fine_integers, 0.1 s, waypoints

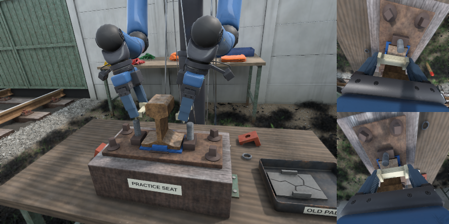R 557 -67 260, -1 26 -96, -100 -3 1, 77. L 555 87 259, -1 -27 -96, 100 2 -1, 77. Base. Camera 1072 192 486, -87 -27 -40, -27 96 -7
55651,-6703,25996,-21088,20583,2880,7716,55528,8712,25858,20622,21018,-2954,7716,0,0,0

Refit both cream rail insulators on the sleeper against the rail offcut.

56974,-5784,24387,-21200,20695,2534,6725,56835,8323,24255,20733,21162,-2555,6756,32,-32,0
